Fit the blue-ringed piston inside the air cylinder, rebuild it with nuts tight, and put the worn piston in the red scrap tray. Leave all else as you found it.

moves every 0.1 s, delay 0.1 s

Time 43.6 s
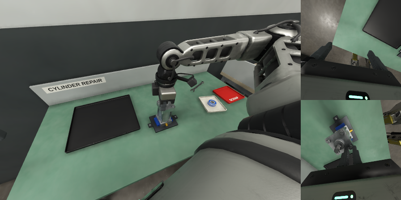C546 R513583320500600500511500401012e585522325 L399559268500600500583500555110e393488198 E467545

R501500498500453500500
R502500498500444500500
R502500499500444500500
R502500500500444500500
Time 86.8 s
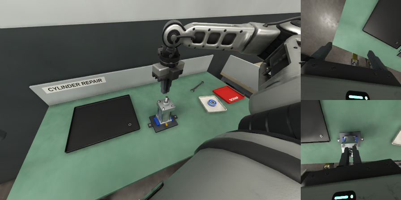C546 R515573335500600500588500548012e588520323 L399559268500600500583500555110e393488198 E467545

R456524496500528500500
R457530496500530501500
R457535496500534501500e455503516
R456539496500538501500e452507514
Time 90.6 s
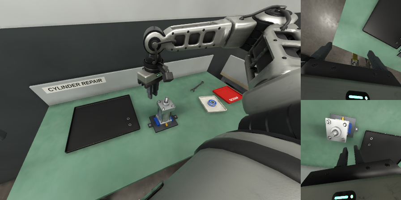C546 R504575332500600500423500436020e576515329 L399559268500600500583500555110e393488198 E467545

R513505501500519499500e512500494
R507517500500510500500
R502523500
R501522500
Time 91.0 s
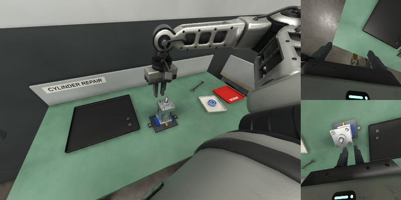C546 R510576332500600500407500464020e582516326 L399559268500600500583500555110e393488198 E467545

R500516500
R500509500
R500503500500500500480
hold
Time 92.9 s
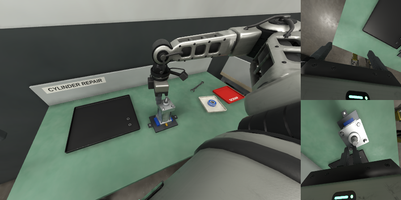C546 R509584331500600500510500401012e581520327 L399560268500600500583500555110e393488198 E467545

R500499499500471500500
R500499500500493500510
R499499501500521500508e498496500
R499500501500544500500
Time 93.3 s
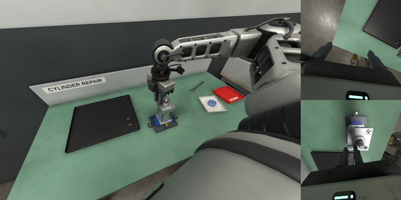C546 R510584330500600500558500418022e581521327 L399560268500600500583500555110e393488198 E467545

R500500502500555500500
R501500503500557500500e499499500
R501500503500557500500
R501500502500556500500
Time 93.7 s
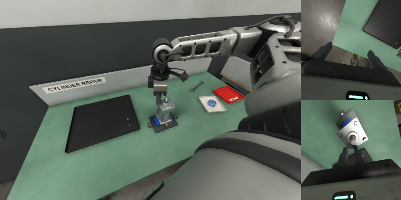C546 R509584331500600500488500401020e581520327 L399559268500600500583500555110e393488198 E467545

R501501501500556500500e500497499
R502501501500556500500
R502499501500557500500
R502499501500553500500
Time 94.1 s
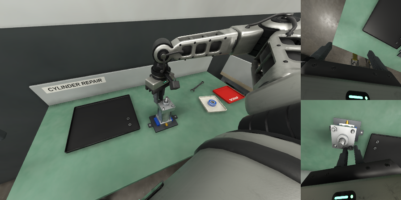C546 R510583332500600500419500442020e581518327 L399559268500600500583500555110e393488198 E467545

R501500501500533500500
R500501500500508500480
R499500500500479500500e499497500
R498500499500456500500
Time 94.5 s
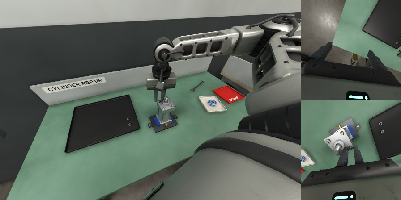C546 R510583332500600500401500487012e582519327 L399559268500600500583500555110e393488198 E467545

R498500499500445500500
R498500498500443500500
R499500498500444500500e498500501
R499500498500444500500
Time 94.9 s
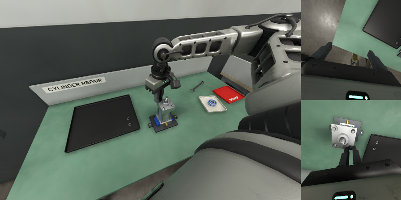C546 R510583332500600500435500424012e581519327 L399559268500600500583500555110e393488198 E467545

R500500498500443500500
R500500498500443500500e500501500
R501500498500444500500
R501500498500448500500
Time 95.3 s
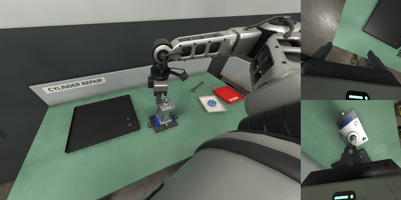C546 R509584331500600500513500401012e581520327 L399560268500600500583500555110e393488198 E467545

R501500499500467500500
R500500500500491500510
R500500501500521500508e499497500
R499500502500544500500
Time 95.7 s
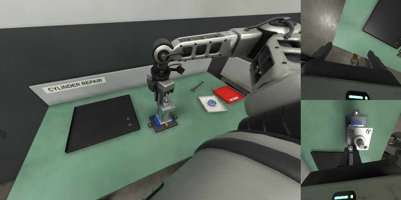C546 R510583330500600500558500418022e581520327 L399559268500600500583500555110e393488198 E467545

R499500502500555500500
R500500502500557500500e501496499
R501500503500557500500
R501500503500556500500
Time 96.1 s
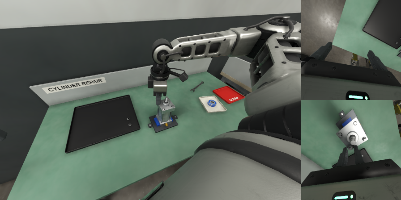C546 R509584331500600500488500401020e581519327 L399560268500600500583500555110e393488198 E467545

R501500502500556500500
R502500501500556500500
R502500501500556500500e501497499
R502500501500553500500
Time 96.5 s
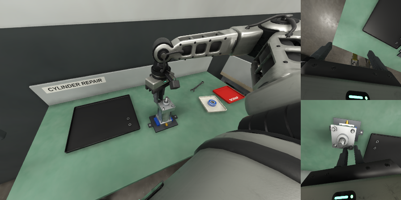C546 R510583332500600500419500442020e582519327 L399559268500600500583500555110e393488198 E467545

R501500501500534500500
R500500500500508500480
R499500499500478499500
R498500499500456499500
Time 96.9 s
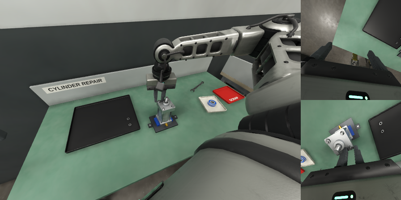C546 R510584332500600500401500487020e582519327 L399560268500600500583500555110e393488198 E467545

R498500499500446500500e497500501
R498500499500444501500
R499499498500443501500
R499500498500443500500e500499500
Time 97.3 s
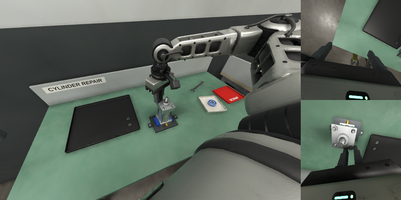C546 R510583332500600500435500424014e581519327 L399560268500600500583500555110e393488198 E467545

R500500498500444500500
R500500498500444500500
R501500498500444500500
R501500498500447500510e502498499
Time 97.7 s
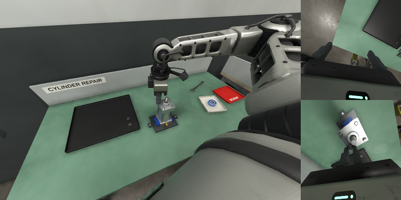C546 R509583331500600500513500401014e581519327 L399559268500600500583500555110e393488198 E467545

R501500499500467500507
R500500500500488500500
R500500500500498500500
hold
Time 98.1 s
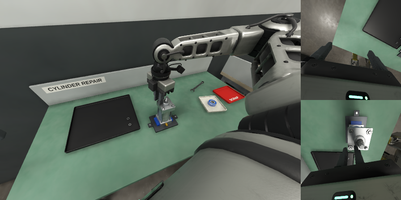C546 R510583330500600500559500419021e581519327 L399559268500600500583500555110e393488198 E467545

hold
R499500501500523500500
R499500502500547500500
R499500503500556500500
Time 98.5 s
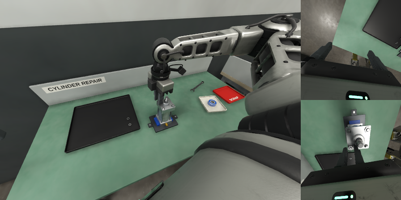C546 R509583330500600500540500408021e581519327 L399559268500600500583500555110e393488198 E467545

R500500503500556500500
R501500502500556500500e498498500
R501500502500557500500
R501500502500557500500
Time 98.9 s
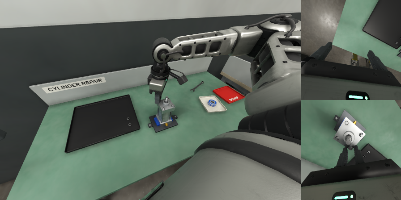C546 R509583331500600500458500409021e581519327 L399559268500600500583500555110e393488198 E467545

R502500502500556500500e500497499
R502500501500556500500
R502500500500553500500
R501500500500533500500
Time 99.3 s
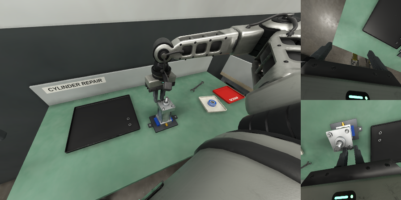C546 R510583332500600500405500470021e582519327 L399559268500600500583500555110e393488198 E467545

R500500500500508500480
R499500500500479500500
R498500500500456500500e497499501
R498500499500445500500
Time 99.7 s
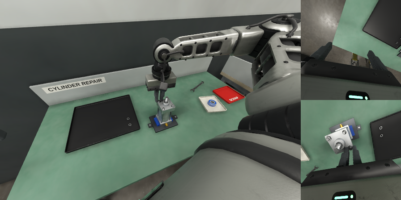C546 R510583332500600500406500467012e582519327 L399559268500600500583500555110e393488198 E467545

R498500499500444500500
R498500498500444500500e499500501
R499500498500443500500
R499500498500443500500
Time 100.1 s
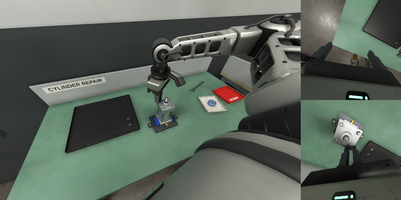C546 R510583331500600500452500412012e581519327 L399559268500600500583500555110e393488198 E467545

R500500498500444500500e502499499
R500500498500444500500
R501500498500447500500
R500500499500467501500
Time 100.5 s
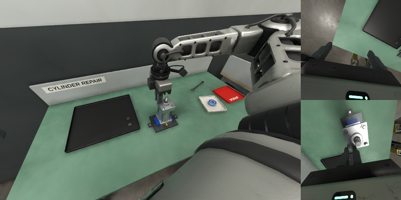C546 R509583330500600500533500406012e581519327 L399559268500600500583500555110e393488198 E467545

R500500500500492501510
R499500501500521500508
R499500502500544500500
R499500503500554500500e500495500
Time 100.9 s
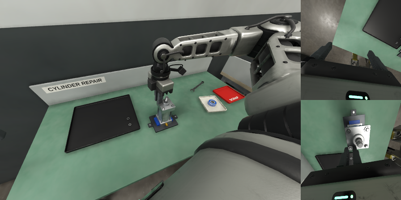C546 R509583330500600500539500408012e581520327 L399559268500600500583500555110e393488198 E467545

R500500503500556500500
R501500503500557500500
R501500502500557500500
R501500502500556500500
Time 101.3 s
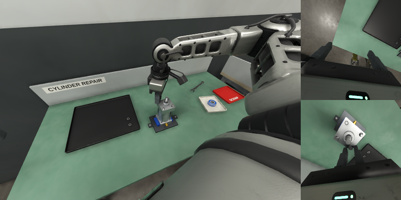C546 R510583331500600500458500409020e581519327 L399559268500600500583500555110e393488198 E467545

R502500501500556500500e500498499
R502500501500557500500
R502500501500553500500
R502500501500533500500
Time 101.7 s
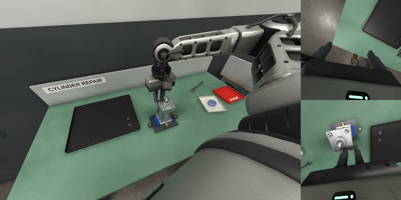C546 R510583332500600500408500460020e582519327 L399559268500600500583500555110e393488198 E467545

R500500500500508500480
R499500499500479499500e498497501
R498500499500456499500
R498500498500445500500
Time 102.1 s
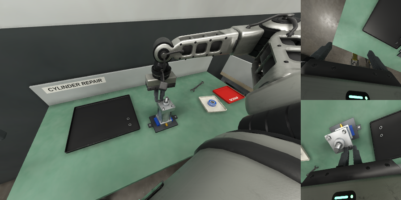C546 R510583332500600500406500467014e582519327 L399559268500600500583500555110e393488198 E467545

R498500498500443500500e498500501
R499500498500443500500
R499500498500444500500
R500500498500444500500e500500500
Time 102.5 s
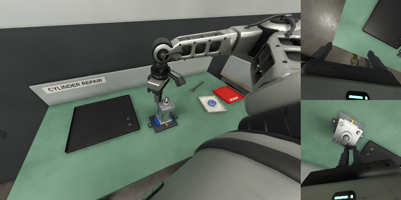C546 R509583331500600500462500408014e581519327 L399560268500600500583500555110e393488198 E467545

R501500498500444500500
R501500498500444500500
R501500498500447500500
R501500500501466500500
